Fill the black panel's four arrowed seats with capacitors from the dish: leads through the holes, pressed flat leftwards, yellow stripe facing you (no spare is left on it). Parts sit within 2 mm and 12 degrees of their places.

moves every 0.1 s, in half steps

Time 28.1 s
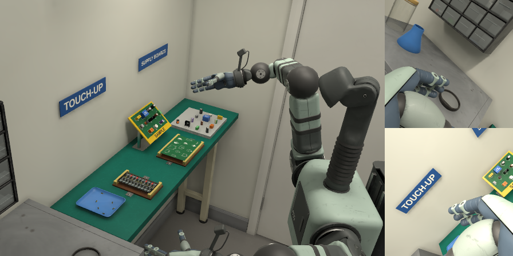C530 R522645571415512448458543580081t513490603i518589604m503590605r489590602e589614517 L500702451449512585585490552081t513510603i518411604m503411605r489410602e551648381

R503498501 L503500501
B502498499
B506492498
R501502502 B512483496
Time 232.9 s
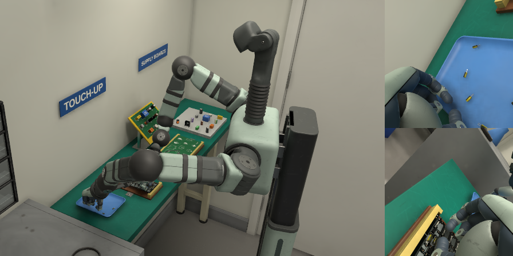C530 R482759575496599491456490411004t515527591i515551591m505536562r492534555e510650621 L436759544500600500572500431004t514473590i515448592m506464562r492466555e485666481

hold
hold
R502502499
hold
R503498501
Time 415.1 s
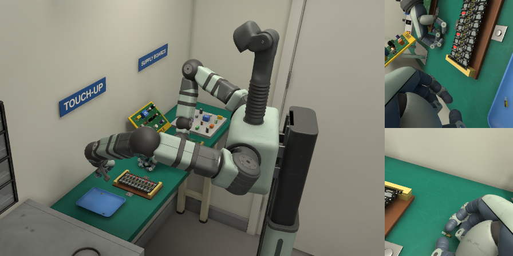C530 R475764612465581453420500560004t514527591i515551592m505537562r492534555e520666655 L438745574463591519443494418005t514473591i515448592m505464562r492466555e483662503

R501500502
R501500504
R502500506
R502500506
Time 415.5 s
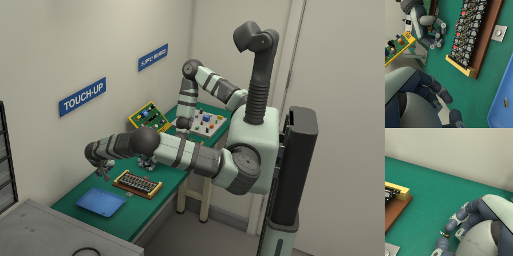C530 R475765613465581453420500560004t514527591i515551592m505537562r492534555e520666655 L438745574463591519443494418005t514473591i515448592m505464562r492466555e483662503

R499500506
R499500506
hold
hold
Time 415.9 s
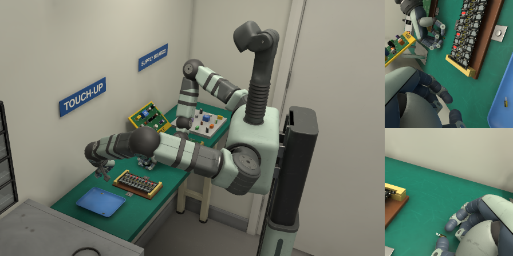C530 R474765614465581453420500560004t514527591i515551592m505537562r492534555e521666656 L438745574463591519443494418005t514473591i515448592m505464562r492466555e483662503

hold
R503498501501498502500
R503496501501496502500
hold
R502500499
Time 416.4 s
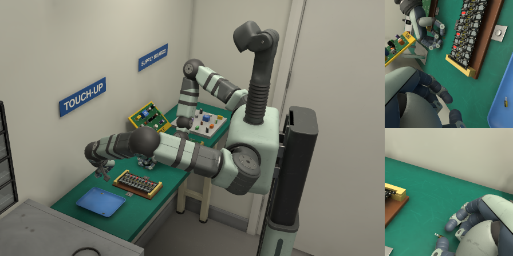C530 R475764615465581453419499558004t514527591i515551592m505537562r492534555e521666656 L438745574463591519443494418005t514473591i515448592m505464562r492466555e483662503

hold
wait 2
Rt500503500i500496500
Rt500505500i500495500
Ri500495500
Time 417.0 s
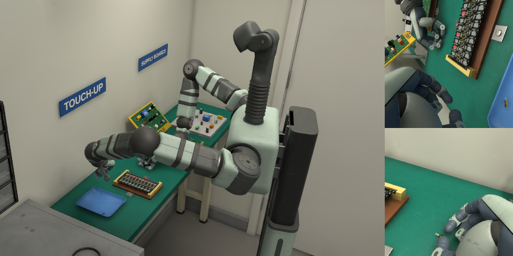C530 R475765615465581453419499558001t514530591i515549592m505537562r492534555e521666656 L438745574463591519443494418005t514473591i515448592m505464562r492466555e483662503

Rt500504500i501494500
Rt500503500i501495499
Rt500503500
Rt500500499i500498499
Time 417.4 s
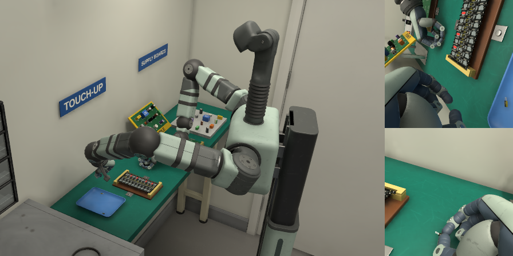C530 R475765615465581453419499558000t514533591i516545592m505537562r492534555e521666656 L438745574463591519443494418005t514473591i515448592m505464562r492466555e483662503

Rt500502498i500496498m500500499r500500499
Rm500500497r500500498
Rr500500497
Rm500500497
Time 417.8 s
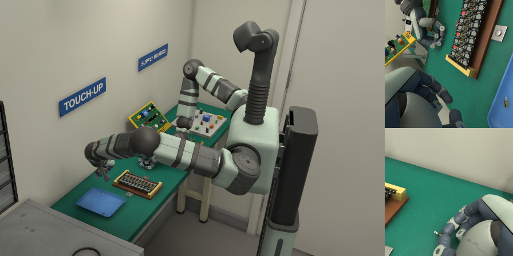C530 R474765615465581453419499558000t514532591i516544592m505537560r492534553e521666656 L438745574463591519443494418005t514473591i515448592m505464562r492466555e483662503

R502498499r500500498
R502494499r500501498
R502488499
R503482498
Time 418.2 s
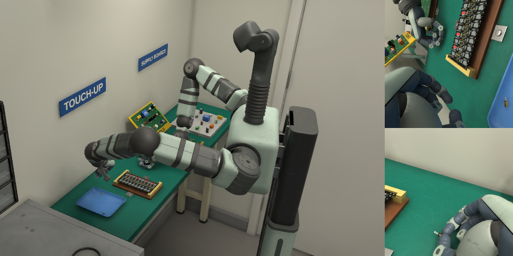C530 R474763615465581453419500558000t514532591i516544592m505537558r492535551e521665656 L438745574463591519443494418005t514473591i515448592m505464562r492466555e483662503

R504482499
R503490501
hold
hold
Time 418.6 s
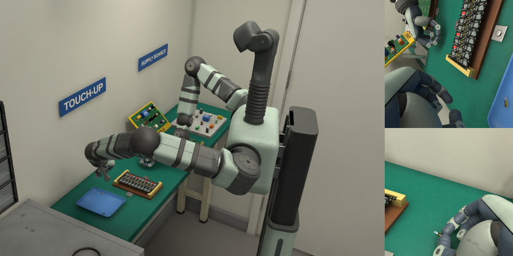C530 R475761615465581453419499558000t514532591i516544592m505537558r492535551e522663656 L438745574463591519443494418005t514473591i515448592m505464562r492466555e483662503

R501506497
R502512499
R502512499
R502508499
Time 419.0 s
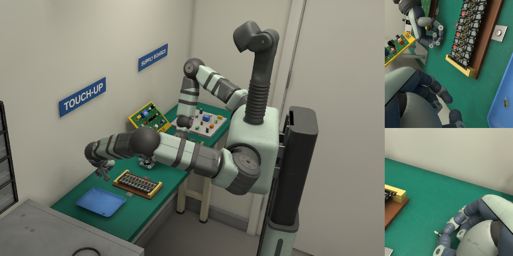C530 R475764615466581453419500558000t514532591i516544592m505537558r492535551e521665656 L438745574463591519443494418005t514473591i515448592m505464562r492466555e483662503

R502504499
R502504499
hold
hold
hold
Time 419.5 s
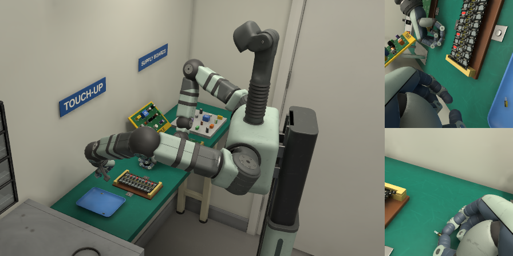C530 R474765615465581453419499558000t514532591i516544592m505537558r492535551e521666656 L438745574463591519443494418005t514473591i515448592m505464562r492466555e483662503

Rt500502499i500499499
Rt500500499i500499500
Rt500499500i500501500
hold
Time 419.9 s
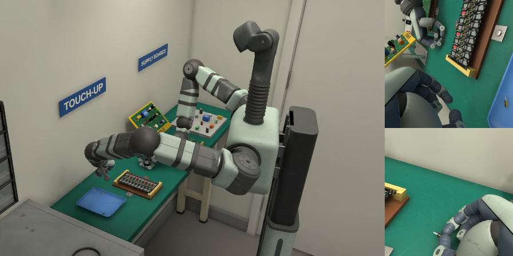C530 R474765615465581453419499558000t514531590i516544592m505537558r492535551e521666656 L438745574463591519443494418005t514473591i515448592m505464562r492466555e483662503

Rt500498500i500502500
Rt500495500i499507500m500500502r500499502
Ri499507500r500499503
Rr500499504
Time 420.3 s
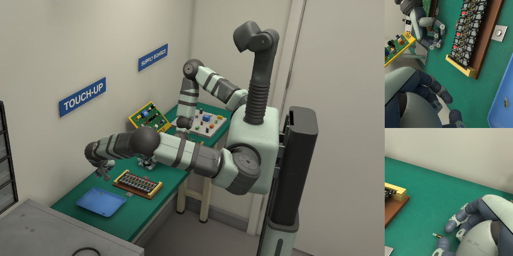C530 R474765615465581453419499558003t514528590i515549592m505537559r492534552e521666656 L438745574463591519443494418005t514473591i515448592m505464562r492466555e483662503

Rt501500500m500500502r500500503
hold
Ri500500499m500500502
hold
Rm500500501
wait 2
R503492501
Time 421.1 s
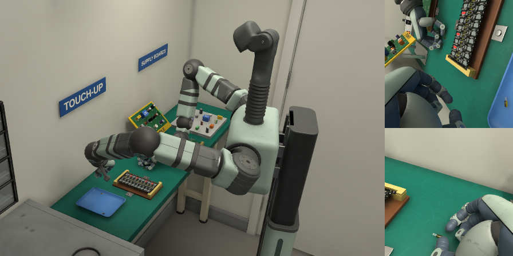C530 R474764615465581453419499558004t515528590i515551591m505536562r492534555e521666656 L438745574463591519443494418005t514473591i515448592m505464562r492466555e483662503

R506484501
R524476511
R538474518
R531484513
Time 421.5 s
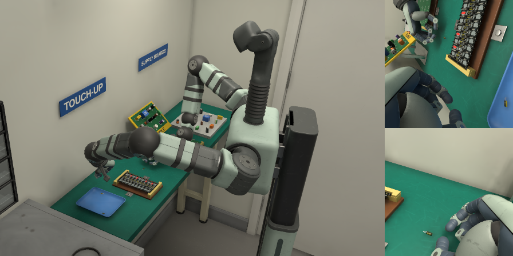C530 R479760617465581453419499558004t515528590i515551591m505536562r492534555e526663659 L438745574463591519443494418005t514473591i515448592m505464562r492466555e483662503

hold
R502498499
hold
R501498497500498500500
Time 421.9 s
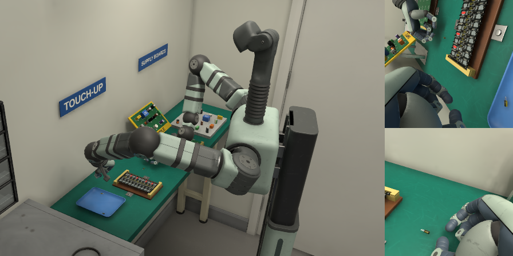C530 R480760617466581453419500558004t515528590i515551591m505536562r492534555e527662660 L438745574463591519443494418005t514473591i515448592m505464562r492466555e483662503

R497502495500496500500
R489506491500494500500
R485508488500492500500
R482508488500490500500
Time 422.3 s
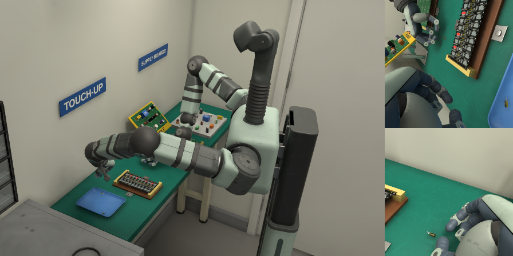C530 R477761616468581451416500554004t515528590i515551591m505536562r492534555e525663659 L438745574463591519443494418005t514473591i515448592m505464562r492466555e483662503

R484508487502490499500
R488508489502492499500
R493510493500496500500
R498510497
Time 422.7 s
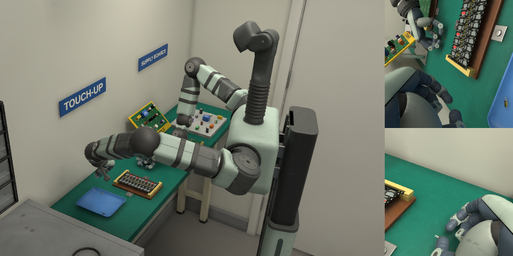C530 R474764614471581450413500550004t515528590i515551591m505536562r492534555e522664657 L438745574463591519443494418005t514473591i515448592m505464562r492466555e483662503

R502508499
R502506499
R502502499
hold
hold
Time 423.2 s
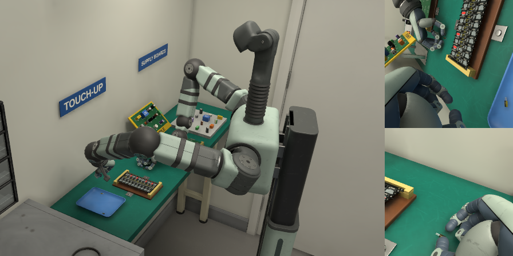C530 R474765614471581450413500550004t515528590i515551591m505536562r492534555e522666657 L438745574463591519443494418005t514473591i515448592m505464562r492466555e483662503

hold
R503498501
R503496501
R502498499
R503500498
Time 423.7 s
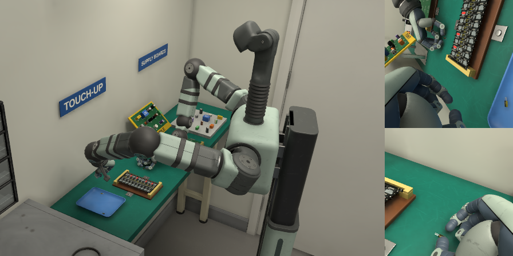C530 R474765614471581450413500550004t515528590i515551591m505536562r492534555e522665657 L438745574463591519443494418005t514473591i515448592m505464562r492466555e483662503

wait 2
R502500499
hold
Rt500501500i500499500
Rt500504500i501495500
hold
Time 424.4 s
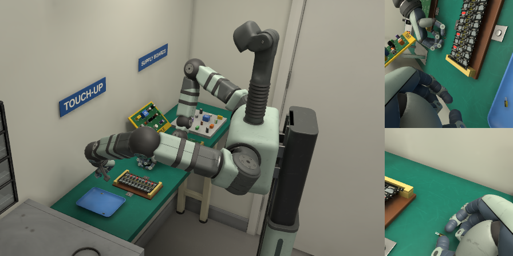C530 R474765614471581450413500550002t515529590i515550591m505536562r492534555e522666657 L438745574463591519443494418005t514473591i515448592m505464562r492466555e483662503

Rt500504500i501495500
Rt500503500i500495500
Rt500503500i500496500
Rt500503500i500497500
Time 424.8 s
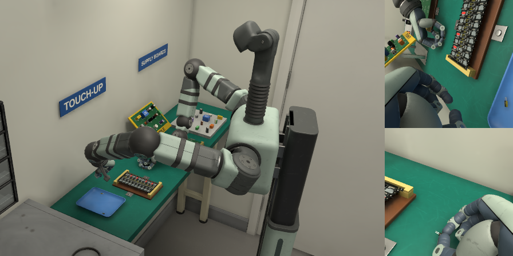C530 R474765614471581450413500550000t515532591i516545592m505536562r492534555e522666657 L438745574463591519443494418005t514473591i515448592m505464562r492466555e483662503

Rt500500499i500499499
Rt500502498i501497498m500500498r500500498
Rm500500497
Rt500503498i501496498r500500497
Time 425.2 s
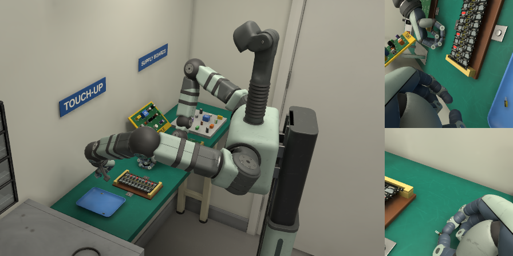C530 R474765614471581450413500550000t515532590i516544592m505537560r492534554e522666657 L438745574463591519443494418005t514473591i515448592m505464562r492466555e483662503

R502498499m500500497
R502494499r500500498
R502490499t500503499m500500498r500501498
R502484499
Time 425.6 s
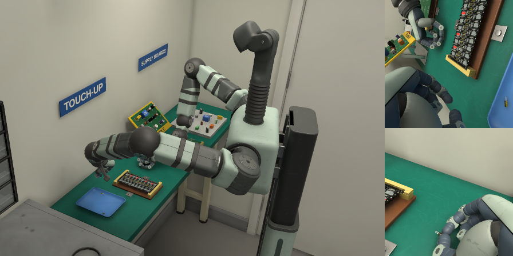C530 R474763614471581450413500550000t515532590i516544592m505537557r492534551e522665657 L438745574463591519443494418005t514473591i515448592m505464562r492466555e483662503

R502482499
R502488499
R502494499
hold
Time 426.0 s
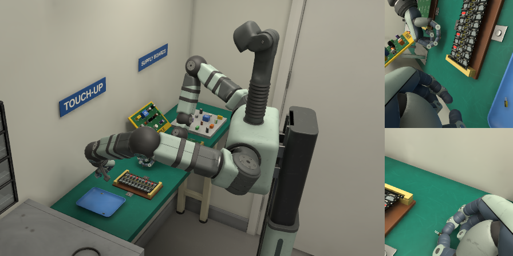C530 R474761614471581450413500550000t515532591i516544592m505537557r492535551e523662657 L438745574463591519443494418005t514473591i515448592m505464562r492466555e483662503

hold
R501488497503494501500
R499478496506488498500
R497478492511478498500
R495482489512470497500
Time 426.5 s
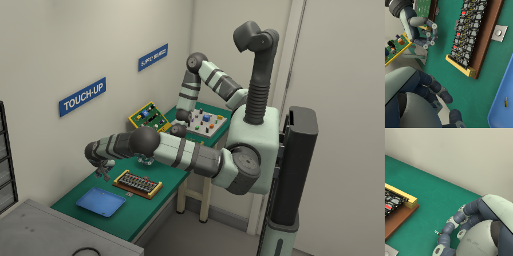C530 R474759613475583450410499544000t515532591i516544592m505537557r492535551e524658655 L438745574463591519443494418005t514473591i515448592m505464562r492466555e483662503

R495484489514466496500
R495486489517466496500
R493486490517466496500
R494486487517466496500
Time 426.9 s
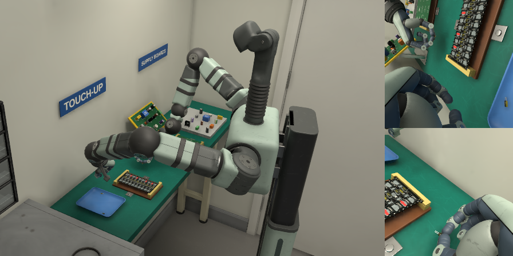C530 R473756611491589456401498517000t515532591i516544592m505537557r492535551e524651651 L438745574463591519443494418005t514473591i515448592m505464562r492466555e483662503

R494486487515466497500
R494488487515466497500
R495488489516466502500
R497488488515466504500
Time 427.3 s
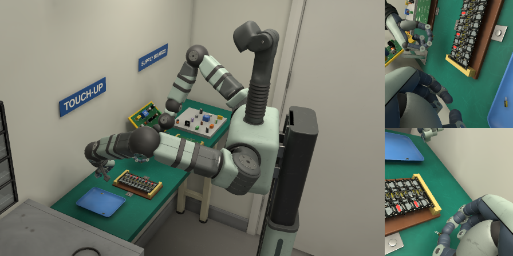C530 R472753609502594467400499491000t515532591i516544592m505537557r492535551e522647645 L438745574463591519443494418005t514473591i515448592m505464562r492466555e483662503

R497488488515466504500
R496490486515466504500
R496490486515466504500
R496490486515466504500
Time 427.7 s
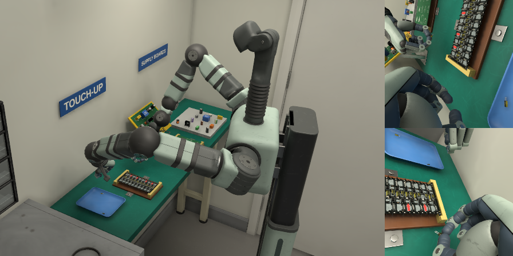C530 R471752607506597478406498465000t515532591i516544592m505537557r492535551e521644641 L438745574463591519443494418005t514473591i515448592m505464562r492466555e483662503

R497490488515466504500
R497492488513466506500
R497494488513466508500
R498496487512466511500
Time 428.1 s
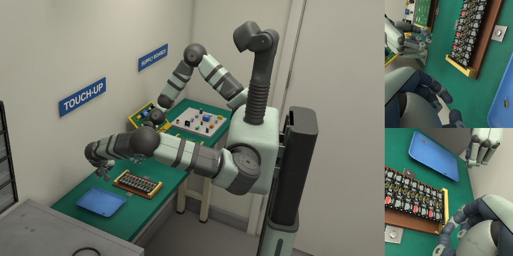C530 R469750604505599490418499442000t515532591i516544592m505537557r492535551e520643636 L438745574463591519443494418005t514473591i515448592m505464562r492466555e483662503

R499498488511466512500
R498498489511466512500
R497498488511466512500
R499500488512466511500
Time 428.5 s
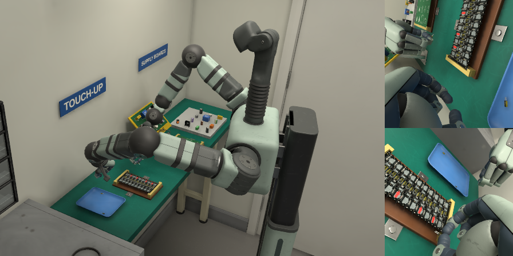C530 R469750603498600498434498425000t515532591i516544592m505537557r492535551e518643633 L438745574463591519443494418005t514473591i515448592m505464562r492466555e483662503

R499500488511466512500
R499498488511466512500
R499498488508466512500
R499500491504466514500
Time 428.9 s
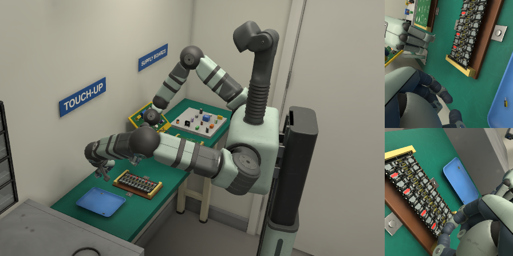C530 R468750600488599505458499409000t515532591i516544592m505537557r492535551e516643630 L438745574463591519443494418005t514473591i515448592m505464562r492466555e483662503

R499500491503466515500
R499500491503466515500
R499498491503466515500
R501498490504466517500t501503498
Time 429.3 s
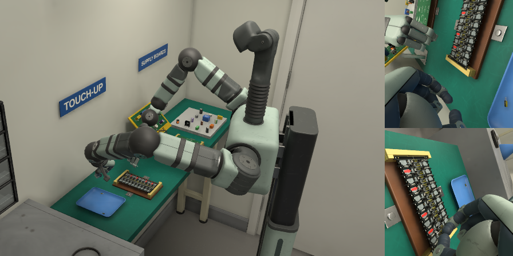C530 R467750598477597502480498402000t515532591i516544592m505537557r492535551e515645629 L438745574463591519443494418005t514473591i515448592m505464562r492466555e483662503

R501500490504466517500
R499500491503466515500
R499502491500466514500
R499502491496466515500
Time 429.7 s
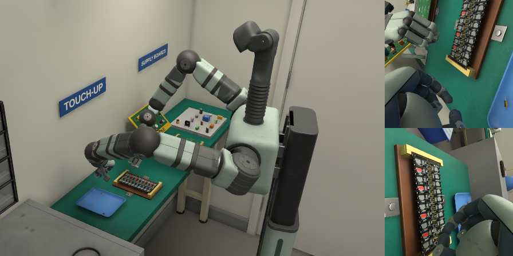C530 R466750596464593496509499400000t515532590i516544592m505537557r492535551e513647628 L438745574463591519443494418005t514473591i515448592m505464562r492466555e483662503

R497502492496466515500
R497502492496466515500
R499504491494466516500
R500504493494466516500
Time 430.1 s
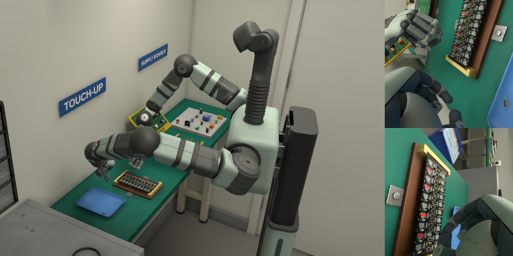C530 R464751594456588482535498406000t515532590i516544592m505537557r492535551e511652630 L438745574463591519443494418005t514473591i515448592m505464562r492466555e483662503

R498504494496466515500
R497504492494466513500
R497502492492466513500
R497502492491468511500
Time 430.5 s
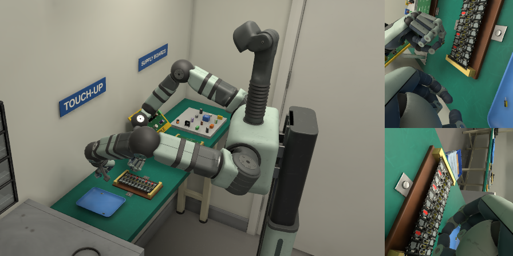C530 R463752592454582466558498418000t515532590i516544592m505537557r492535551e509659631 L438745574463591519443494418005t514473591i515448592m505464562r492466555e483662503

R496502493491466511500
R496502493488466511500
R497502492488466511500
R497500492488466511500
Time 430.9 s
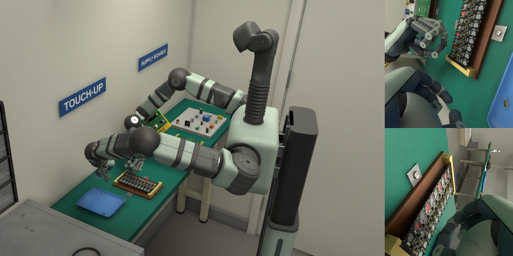C530 R462752590459575448577497436000t515532590i516544592m505537557r492535551e506669633 L438745574463591519443494418005t514473591i515448592m505464562r492466555e483662503

R497502492488466511500
R497506492489468509500
R498514494493478507500
R499518496495488503500
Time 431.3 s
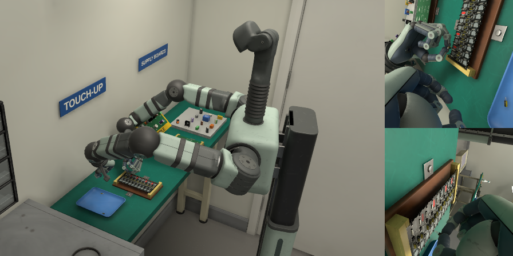C530 R461753588467568435589499454000t515532590i516544592m505537557r492535551e505683636 L438745574463591519443494418005t514473591i515448592m505464562r492466555e483662503

R502514496497494502500
R503506498
hold
hold
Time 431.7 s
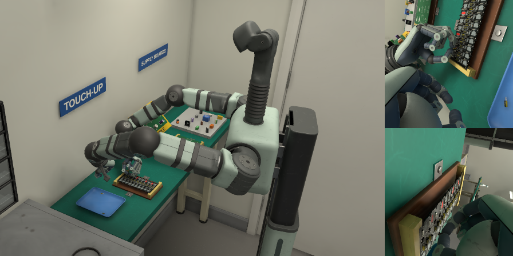C530 R461756588468566432590499457000t515532590i516544592m505537557r492535551e505687636 L438745574463591519443494418005t514473591i515448592m505464562r492466555e483662503

hold
hold
R506498498
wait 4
R505500497
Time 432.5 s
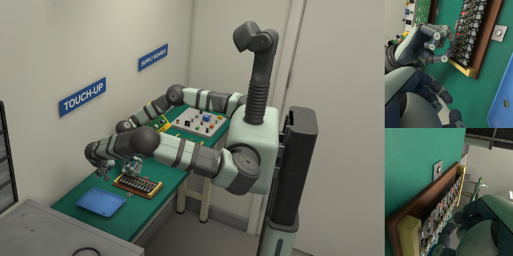C530 R461756588468566432590499457000t515532590i516544592m505537557r492535551e505686636 L438745574463591519443494418005t514473591i515448592m505464562r492466555e483662503

hold
R505500497
hold
R503500498
hold
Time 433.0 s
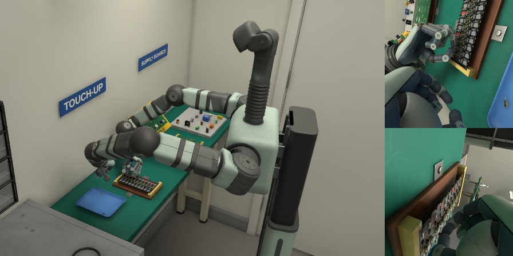C530 R461756588468566432590499457000t515532590i516544592m505537557r492535551e505686635 L438745574463591519443494418005t514473591i515448592m505464562r492466555e483662503

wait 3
R503500498
hold
R504500499
R504500499
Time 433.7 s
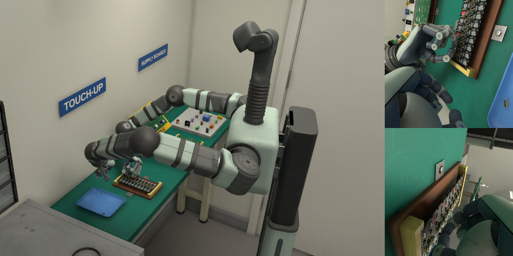C530 R461757588468566432590499457000t515532590i516544592m505537557r492535551e505687635 L438745574463591519443494418005t514473591i515448592m505464562r492466555e483662503

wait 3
R503498498
hold
hold
R503498501
hold
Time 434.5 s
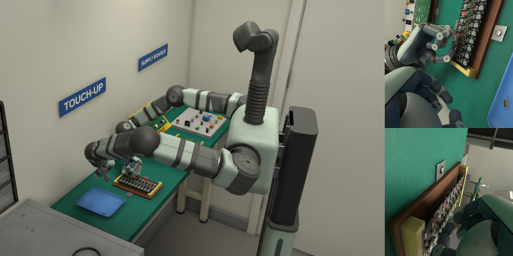C530 R461757588468566432590499457000t515532590i516544592m505537557r492535551e505687635 L438745574463591519443494418005t514473591i515448592m505464562r492466555e483662503

R504498499
hold
hold
R504500499
R504502499
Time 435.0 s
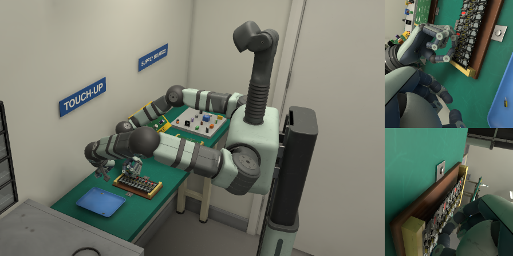C530 R461757588468566432590499457000t515532590i516544592m505537557r492535551e505687636 L438745574463591519443494418005t514473591i515448592m505464562r492466555e483662503

R504502499
hold
hold
hold
Rt501502499i500498499
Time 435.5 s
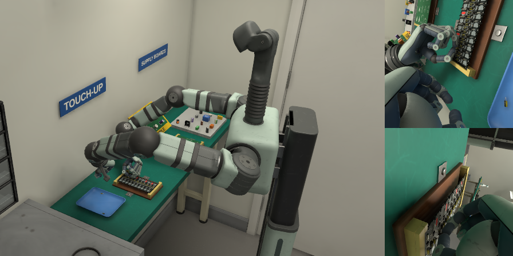C530 R461757588468566432590499457000t515532590i516544592m505537557r492535551e505688636 L438745574463591519443494418005t514473591i515448592m505464562r492466555e483662503

Rt500501500i500499500
Rt500499500i500501500
hold
Rt500498500i500502500
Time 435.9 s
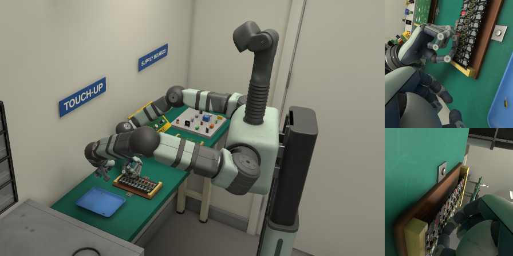C530 R461757588468566432590499457000t515531591i516544592m505537557r492535551e505688636 L438745574463591519443494418005t514473591i515448592m505464562r492466555e483662503

Rt500497500i500505500m500500502r500499502
Rt500499500i499504500m500500504r500499503
Rm500500504r500499504
Rm500500503
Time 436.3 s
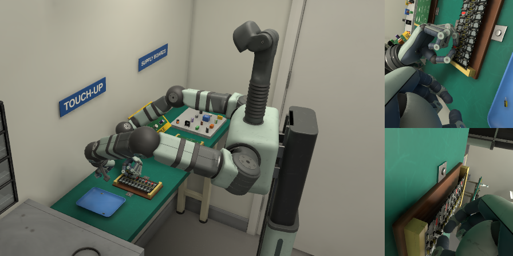C530 R461757588468566432590499457000t515529591i516549592m505536560r492534553e505688636 L438745574463591519443494418005t514473591i515448592m505464562r492466555e483662503

R503496498m500500502
R503494498r500500501
hold
hold
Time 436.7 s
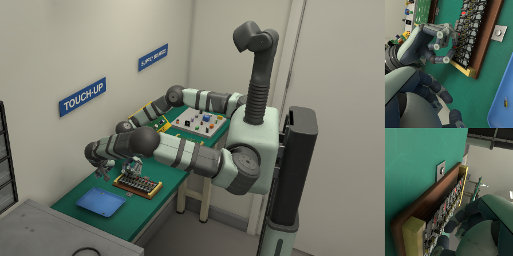C530 R461757588468566432590499457000t515530591i515549592m505536562r492534555e505687636 L438745574463591519443494418005t514473591i515448592m505464562r492466555e483662503

hold
R506490498503506498500t500498500i500503500
R506484498507512496500
R505486497510522493500
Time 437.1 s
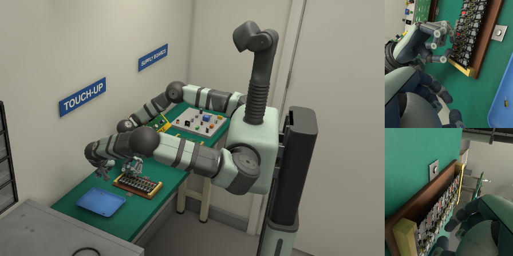C530 R461755588466569436587498451003t515528591i515551592m505536562r492534555e505683635 L438745574463591519443494418005t514473591i515448592m505464562r492466555e483662503

R505492497512530489500
R504496499514532488500e504446492
R504498499514532488500
R504498499511532488500
